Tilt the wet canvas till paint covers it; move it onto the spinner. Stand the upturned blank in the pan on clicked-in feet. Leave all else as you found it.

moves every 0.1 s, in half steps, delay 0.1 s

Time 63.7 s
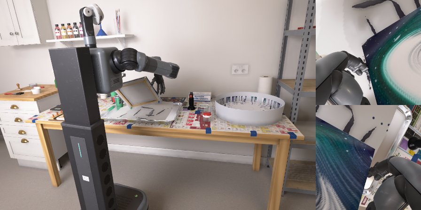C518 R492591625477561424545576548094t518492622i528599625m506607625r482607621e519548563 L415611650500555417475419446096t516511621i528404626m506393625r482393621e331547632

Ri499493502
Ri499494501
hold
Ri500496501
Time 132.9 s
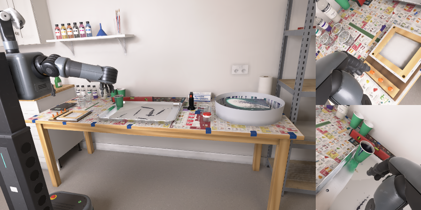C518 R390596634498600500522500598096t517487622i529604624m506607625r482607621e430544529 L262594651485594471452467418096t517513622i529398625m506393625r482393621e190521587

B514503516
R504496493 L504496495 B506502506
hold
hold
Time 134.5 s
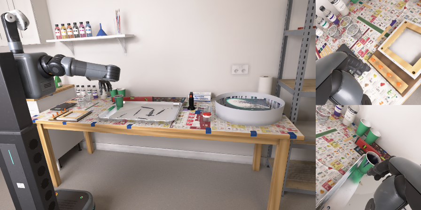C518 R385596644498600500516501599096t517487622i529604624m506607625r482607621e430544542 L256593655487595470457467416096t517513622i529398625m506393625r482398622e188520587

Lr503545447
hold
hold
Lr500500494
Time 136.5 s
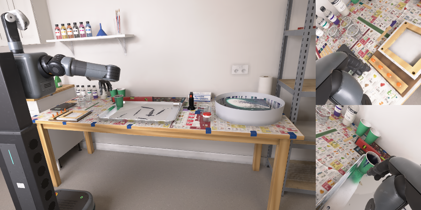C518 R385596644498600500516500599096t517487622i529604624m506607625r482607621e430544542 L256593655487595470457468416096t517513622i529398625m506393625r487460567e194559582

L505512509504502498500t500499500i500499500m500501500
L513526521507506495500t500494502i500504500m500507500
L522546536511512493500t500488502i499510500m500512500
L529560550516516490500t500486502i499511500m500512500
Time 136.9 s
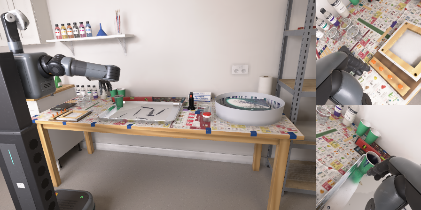C518 R385596644498600500516500599096t517487622i529604624m506607625r482607621e430544542 L257596657488595473455470416096t517512622i529399625m506395625r487460567e195561582

L533570558520516488500t500489500i499510499m500512500
L533574561521518487500t500491499i499510499m500512500
L534578562523518485500t500491499i499511500m500512500
L534576562523518485500t500488500i499513500m500512500
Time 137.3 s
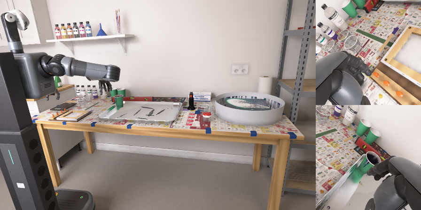C518 R385596644498600500516500599096t517487622i529604624m506607625r482607621e430544542 L264611670493599487443485420067t517496624i527413624m506411625r487460567e201567584

L533574561521518487500t500488500i499512500m500512500
L531568557520516488500t500489500i499511500m500512500
L524552540516512490500t500491500i500505500m500505500
L515532526512508495500t500492500i500503500m500505500
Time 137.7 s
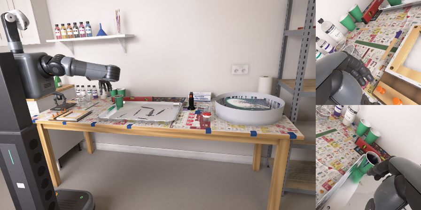C518 R385596644498600500516500599096t517487622i529604624m506607625r482607621e430544542 L271627683501600502432502427039t517483624i526428625m506426625r487460567e209574588

L507516514507504498500t500490498i499506499m500507498r500500499
Lt499500500i500501500m500502500r500500501
L500500500501500498500t500496499i500502499m500502499r500500501
Lt500502501i500498501m500498501r500500501
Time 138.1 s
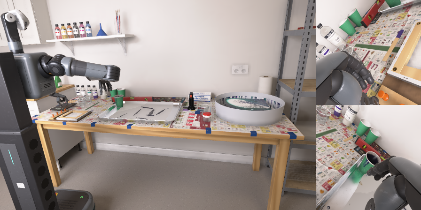C518 R385596644498600500516500599096t517487622i529604624m506607625r482607621e430544542 L273631687504600507429507430023t517473623i525434624m506433624r487460566e212575589

hold
L501508496r500500499
L502516491
L502526491
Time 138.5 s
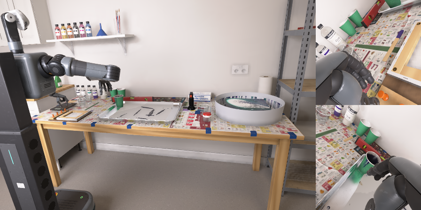C518 R385596644498600500516501599096t517487622i529604624m506607625r482607621e430544542 L273632687504600507429508430027t517475624i525432625m506431625r487460567e212575589

L501530493
L499530494
L500526497
L500520500
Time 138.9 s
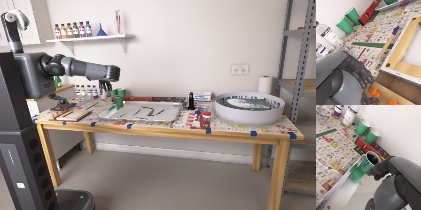C518 R385596644498600500516500599096t517487622i529604624m506607625r482607621e430544542 L273638685504600507429508430027t517475624i525432625m506431625r487460566e213577588

L500514500
L500508500
L500502500
hold
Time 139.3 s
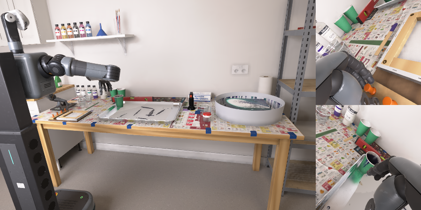C518 R385596644498600500516500599096t517487622i529604624m506607625r482607621e430544542 L273641685504600507429508430027t517475624i525432625m506431625r487460566e214578588

hold
L500504500
L500506500
Lt499500500
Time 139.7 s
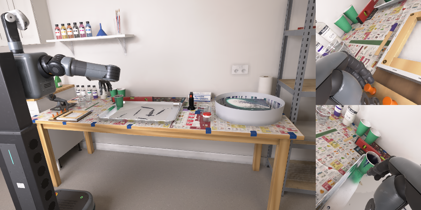C518 R385596644498600500516500599096t517487622i529604624m506607625r482607621e430544542 L273641685504600507429508430027t517475624i525432625m506431625r487460566e215578588

hold
hold
L499500502t500499500
L499494502
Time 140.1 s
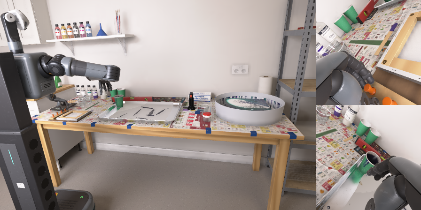C518 R385596644498600500516500599096t517487622i529604624m506607625r482607621e430544542 L273641685504600507429508430028t517475624i525432625m506431625r487460566e215578588

hold
hold
hold
Lt500495500i499507500m500505500
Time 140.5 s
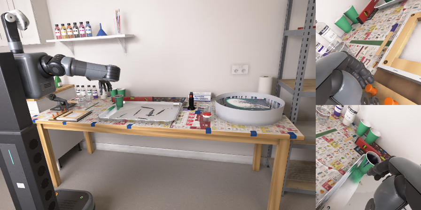C518 R385596644498600500516501599096t517487622i529604624m506607625r482607621e430544542 L273640686504600507429508430027t517474624i525432625m506431625r487460566e214578588

hold
Lt500495500i499507499m500505500
Lt500496500i499508499m500505500
Lt500496500m500505500
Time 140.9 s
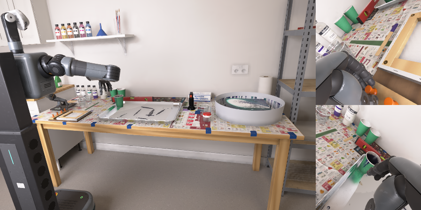C518 R385596644498600500516500599096t517487622i529604624m506607625r482607621e430544542 L273640686504600507429508430016t517470624i525438625m506436625r487460566e214578588

Lt500496500i500501500m500505500
L500500500t500501500i500499500m500505500
Lm500505500
Lt500498499i500502499m500501499
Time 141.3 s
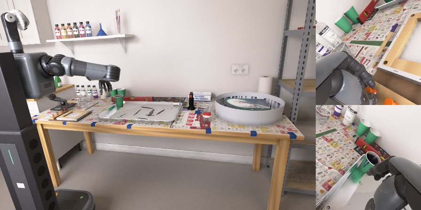C518 R385596644498600500516500599096t517487622i529604624m506607625r482607621e430544542 L273640686504600507429508430010t517468624i525440625m506442625r487460566e214578588

Lt502478493i499511496m500508496r500500499
Lt504466485i499517493m500513492r500500497
Lt505464483i498519492m500516491
Lt505465482i498520491m500518490r500500497
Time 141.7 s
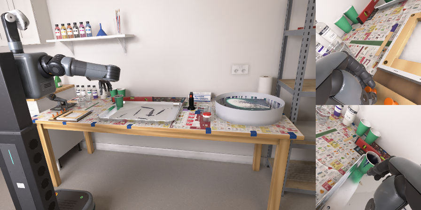C518 R385596644498600500516501599096t517487622i529604624m506607625r482607621e430544542 L273640686504600507429508430006t517464623i525442624m506443624r487460565e214578588

Lr500500497
Lr500500497
Lm500518489r500500497
hold
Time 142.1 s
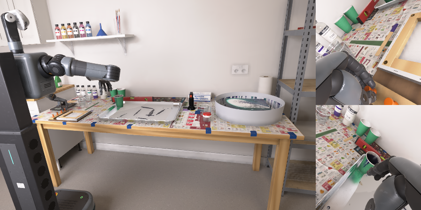C518 R385596644498600500516500599096t517487622i529604624m506607625r482607621e430544542 L273640686504600507429508430004t516463622i524442624m506443625r487460561e214578588

L500496500r500499497
L500490500
L503478500
L507464498m500519489r500499499
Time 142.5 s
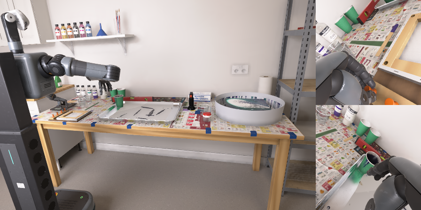C518 R385596644498600500516501599096t517487622i529604624m506607625r482607621e430544542 L273639686504600507429508430004t516463622i524442624m506443625r487459558e214578588

L522458495
L543464489
L567474485
L585486479
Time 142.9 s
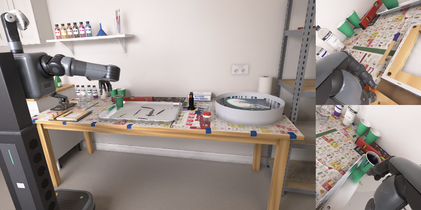C518 R385596644498600500516500599096t517487622i529604624m506607625r482607621e430544542 L278632684504600507429508430004t516463622i524442624m506443625r487458557e214577588

L594494477
L597498477
L597500477
L598500475
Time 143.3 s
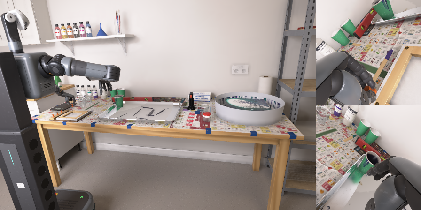C518 R385596644498600500516501599096t517487622i529604624m506607625r482607621e430544542 L298630680504600507429508430004t516463622i524442624m506443625r487458557e223582590

L597498477
L597500477
L587502479
L569510482
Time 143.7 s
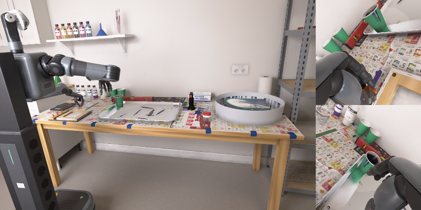C518 R385596644498600500516500599096t517487622i529604624m506607625r482607621e430544542 L319630675504600507429508430004t516463622i524442624m506443625r487458557e237585592

L547512490
L524514493
L507510498
hold
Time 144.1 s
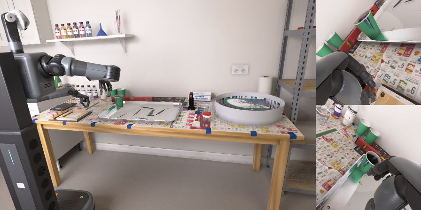C518 R385596644498600500516500599096t517487622i529604624m506607625r482607621e430544542 L330632673504600507429508430004t516463622i524442624m506443625r487458557e245586593

hold
L500500500t506467483m500519488r500499499
hold
L501504498
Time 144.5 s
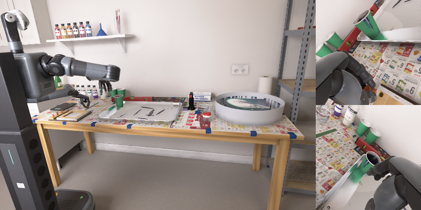C518 R385596644498600500516500599096t517487622i529604624m506607625r482607621e430544542 L331633673504600507429508430004t516463622i524442624m506443625r486458557e245586593

L502508494
L502514494
L500516497
L500512500
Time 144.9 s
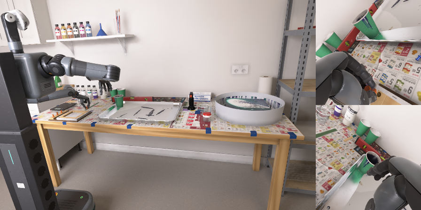C518 R385596644498600500516500599096t517487622i529604624m506607625r482607621e430544542 L331635672504600507429508430004t517463623i524442624m506443624r486457556e245587592

L500508503
L502504504
L500504503
L500506503
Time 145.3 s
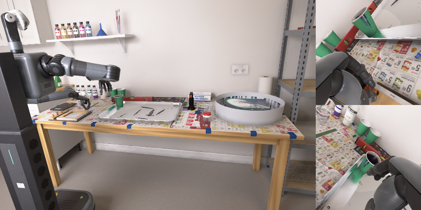C518 R385596644498600500516500599096t517487622i529604624m506607625r482607621e430544542 L331637672504600507429508430004t517463623i524442624m506443624r486457556e246587592

L500508500
hold
L498502499
hold
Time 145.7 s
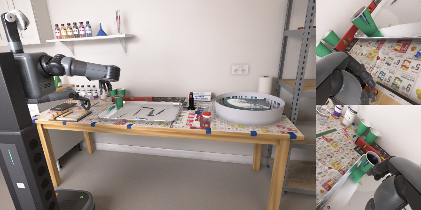C518 R385596644498600500516500599096t517487622i529604624m506607625r482607621e430544542 L331638672504600507429508430004t517463623i524442624m506443624r486457556e246587592

L500500500
hold
L500506500
L500514500
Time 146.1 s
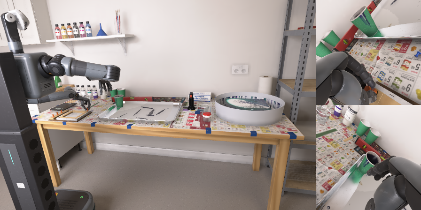C518 R385596644498600500516500599096t517487622i529604624m506607625r482607621e430544542 L331638672504600507429508430004t517463623i524442624m506443624r486457556e246587592

L498520499
L498522499
L498524499t505465482i498522490m500520488
Lt506461478i498524488m500522486
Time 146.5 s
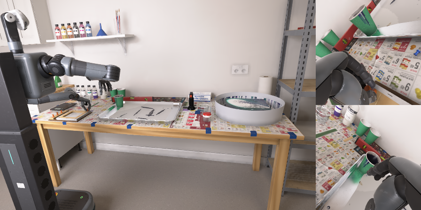C518 R385596644498600500516500599096t517487622i529604624m506607625r482607621e430544542 L331640673505600508429509430004t517463622i524442624m506443624r486457556e247587592

L497514500t507457474i498527486m500525484
L497500500t508456472i498528485m500526483
L497494500
L497494500
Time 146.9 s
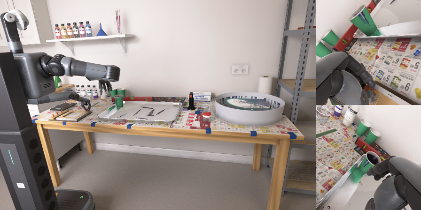C518 R385596644498600500516500599096t517487622i529604624m506607625r482607621e430544542 L331640673504600507429508430004t516463622i524442624m506443624r486457556e247587592

L498494499t507461477i498525487m500524484
Lt506467483i498522490m500521487
Lt505469485i498521491m500520488
hold
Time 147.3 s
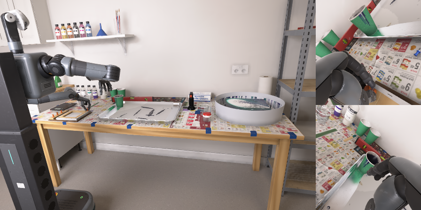C518 R385596644498600500516500599096t517487622i529604624m506607625r482607621e430544542 L331639672504600507429508430004t516463622i524442624m506443624r486457556e247587592

L500504500
L500512500
L500520500
L498528499t506465482i498522489m500521487
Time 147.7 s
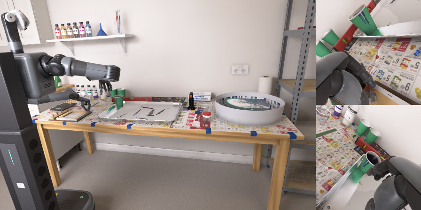C518 R385596644498600500516500599096t517487622i529604624m506607625r482607621e430544542 L331640673504600507429508430004t516463623i524443625m506443624r486457556e247587592

L498532499t507461478i498524488m500523486
Lt508455471i498525487
L496520499t509454469i498526486m500524485
L496500499
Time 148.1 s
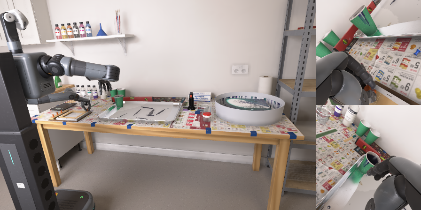C518 R385596643498600500516500599096t517487622i529604624m506607625r482607621e430544542 L332641673505600509429510430004t516463622i524443624m506443624r486457556e248587591

L497492500
L500492500
Lt507459475i498524488m500522486
L500496497t506465481i498521490m500519489
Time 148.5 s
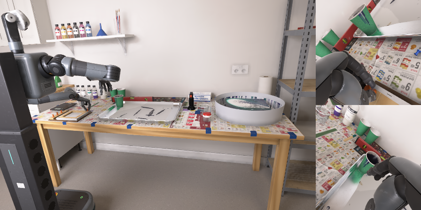C518 R385596644498600500516501599096t517487622i529604624m506607625r482607621e430544542 L331640673504600507429508430004t516462622i524442625m506442624r486457556e247587592

Lt505467483i498520491m500518490
Lt505468484i498519491
Lt502483494i499509497m500509496
Lt500499500i500500499m500501500
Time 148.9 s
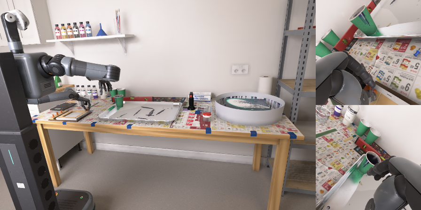C518 R385596644498600500516500599096t517487622i529604624m506607625r482607621e430544542 L331639672504600507429508430004t516463622i524442625m506443624r486457556e247587591

Lt500501500i500499500m500499500
Li500499500m500498500
Lt500501499i500499500m500498499
Lt500502499i500497499m500497499
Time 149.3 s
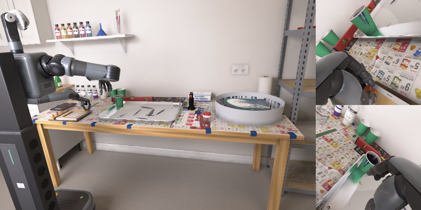C518 R385596644498600500516500599096t517487622i529604624m506607625r482607621e430544542 L331639672504600507429508430009t516465623i525440625m506440625r486457556e247587592

Lt500509500i501491499m500491499r500502504
Lt501510501i501490500m500491500r500501505
Lt501507501i501494500m500494500r500501505
Lm500499501r500501506
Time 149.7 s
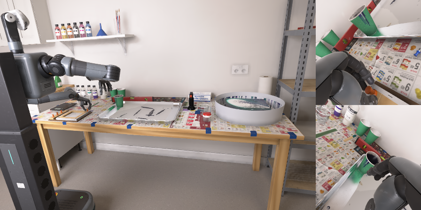C518 R385596644498600500516500599096t517487622i529604624m506607625r482607621e430544542 L331639672504600507429508430024t516472623i525432624m506432624r487458559e247587592

Li500501500m500501500r500501505
Lr500501504
hold
hold
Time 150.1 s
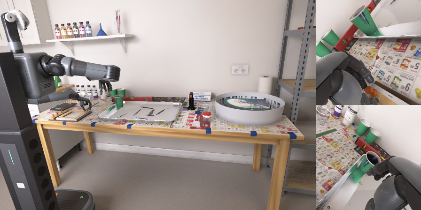C518 R385596644498600500516501599096t517487622i529604624m506607625r482607621e430544542 L331639672504600507429508430028t517475623i526431624m506431624r487460566e247587592

L500496500
L500492500
L494480501
L487466500
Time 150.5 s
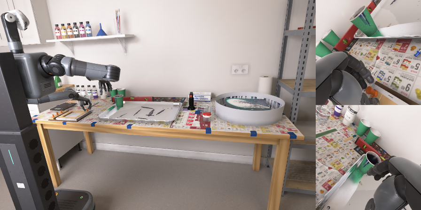C518 R385596644498600500516500599096t517487622i529604624m506607625r482607621e430544542 L331639672504600507429508430027t517475623i526431624m506432624r487460566e247587592

L467464502
L441472503
L414484504
L398496504
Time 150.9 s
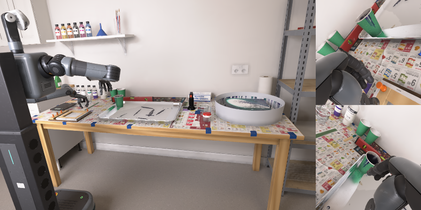C518 R385596644498600500516501599096t517487622i529604624m506607625r482607621e430544542 L324632673504600507429508430027t517475623i526431624m506432624r487460566e240587591

L391502506
L388502506e418478479
L390502505
L390502505
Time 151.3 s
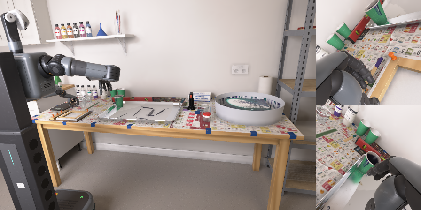C518 R385596644498600500516500599096t517487622i529604624m506607625r482607621e430544542 L301631674504600507429508430027t517475623i526431624m506432624r487460566e223584586

L391502503
L398502504
L417502504
L441502503
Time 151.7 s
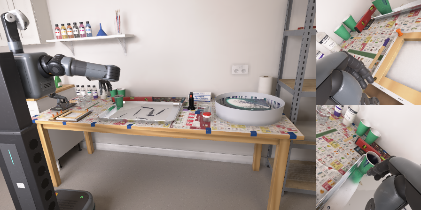C518 R385596644498600500516500599096t517487622i529604624m506607625r482607621e430544542 L277631674504600507429508430027t517475623i526431624m506432624r487460566e208578581

L467502502
L487500503
hold
hold
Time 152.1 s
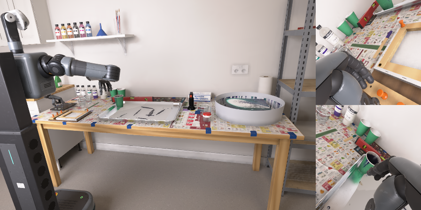C518 R385596644498600500516500599096t517487622i529604624m506607625r482607621e430544542 L269632674504600507429508430027t517475623i526431624m506432624r487460566e204575579

L501500498
L503508497
L504516495
L505522494
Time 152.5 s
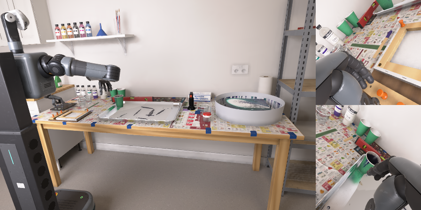C518 R385596644498600500516500599096t517487622i529604624m506607625r482607621e430544542 L269632674504600507429508430027t517475623i526431624m506432624r487460566e204575579

L504524495
L501524498
L500522500
L501518498
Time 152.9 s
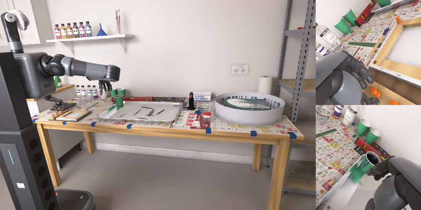C518 R385596644498600500516500599096t517487622i529604624m506607625r482607621e430544542 L270637674504600507429508430027t517475623i526431624m506432624r487460566e206577578

L501512498
L500506500
hold
L500500500
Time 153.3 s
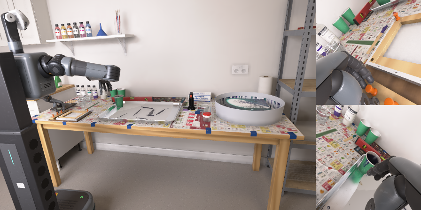C518 R385596644498600500516500599096t517487622i529604624m506607625r482607621e430544542 L270640674504600507429508430027t517475623i526431624m506432624r487460566e207578578

hold
Lt500498500i500502500m500502500
Lt500496500i500504500m500505500
hold
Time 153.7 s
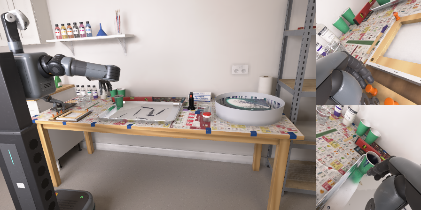C518 R385596644498600500516500599096t517487622i529604624m506607625r482607621e430544542 L270640674504600507429508430027t517475623i525432624m506432624r487460566e207578578

Lt500497500i500504500m500505500
Lt500497500i500504500m500505500
Lt500497500i500504500m500505500
Lt500497500i500504500m500505500
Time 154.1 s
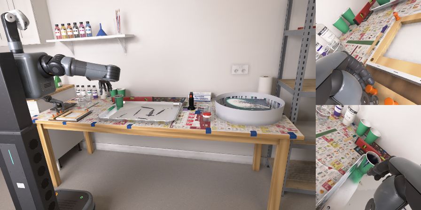C518 R385596644498600500516500599096t517487622i529604624m506607625r482607621e430544542 L270640674504600507429508430017t517471623i525437624m506438624r487460566e207578578

Lt500497500i500504500m500505500
Lt500497500i500504500m500505500
Lt500499500i500499500m500501500
Lt502482494i499509497m500508496r500500499
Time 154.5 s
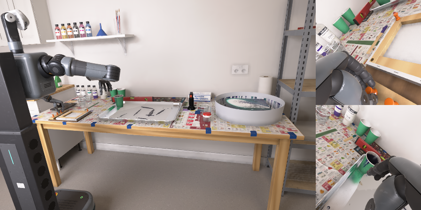C518 R385596644498600500516500599096t517487622i529604624m506607625r482607621e430544542 L270640674504600507429508430010t517468623i525441625m506443625r487460566e207578578

Lt505463482i499518492m500517490r500500497
Lt507453470i498526487m500524484
Lt507456471i498526486m500524484r500500497
Li498528485m500525483r500500497
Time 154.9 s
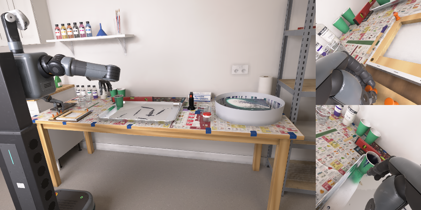C518 R385596644498600500516501599096t517487622i529604624m506607625r482607621e430544542 L270640674504600507429508430004t518463622i525441624m506444624r487460564e207578578

Lt507458472i498529485m500526483
Lt507458473r500500497
hold
L498492499r500499497
